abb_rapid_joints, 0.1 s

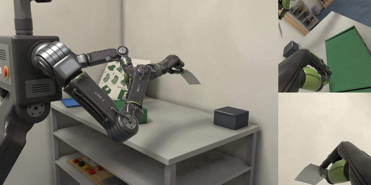R joints 31 30 -24 111 -26 -49 54, 632 -248 271, 87 -13 -47, 46 -8 88, 0, tips 15 39 124, 17 49 125, 6 45 63, -10 42 56, -22 41 51. L joints 75 15 -57 47 96 -87 -69, 589 74 132, -1 -2 -100, 11 99 -2, 0, tips 15 -41 124, 24 -50 125, 6 -50 125, -10 -41 60, -22 -40 55. Torso joints 434. Base. Camera -367 -1146 442, 63 75 -20, 77 -64 0
T_ROB_R: MoveAbsJ [31.2,30.4,-24.2,111.5,-25.6,-48.9,54.2], vmax, fine, tool0;
T_ROB_R: g_MoveTo 0.0;
T_ROB_R: Set_thumb [14.7,39.4,124.0];
T_ROB_R: Set_index [17.0,49.3,124.8];
T_ROB_R: Set_middle [6.4,44.7,62.7];
T_ROB_R: Set_ring [-9.9,42.4,56.0];
T_ROB_R: Set_little [-22.0,41.5,51.0];
T_ROB_L: MoveAbsJ [75.3,15.4,-56.9,47.1,95.7,-87.0,-69.3], vmax, fine, tool0;
T_ROB_L: g_MoveTo 0.0;
T_ROB_L: Set_thumb [15.2,-41.3,123.5];
T_ROB_L: Set_index [24.0,-50.2,124.9];
T_ROB_L: Set_middle [6.4,-49.7,124.6];
T_ROB_L: Set_ring [-9.7,-41.1,60.3];
T_ROB_L: Set_little [-21.6,-40.4,55.0];
Set_torso [433.6];
Set_base [0.0,0.0,0.0];

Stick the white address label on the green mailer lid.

T_ROB_R: MoveAbsJ [33.1,25.2,-28.2,117.0,-29.5,-59.4,50.7], vmax, fine, tool0;
T_ROB_R: Set_thumb [16.7,51.4,120.0];
T_ROB_R: Set_index [18.2,41.5,121.9];
T_ROB_R: Set_middle [6.4,44.8,62.7];
T_ROB_R: Set_ring [-10.7,43.2,55.2];
T_ROB_R: Set_little [-21.9,42.3,51.0];
T_ROB_L: MoveAbsJ [75.3,15.4,-56.9,47.1,95.7,-87.1,-69.3], vmax, fine, tool0;
T_ROB_L: Set_thumb [15.3,-44.1,123.4];
T_ROB_L: Set_index [23.5,-48.6,124.3];
T_ROB_L: Set_middle [6.3,-48.5,123.9];
T_ROB_L: Set_ring [-9.8,-41.3,60.1];
T_ROB_L: Set_little [-21.2,-40.4,55.2];
Set_base [0.0,0.1,0.0];
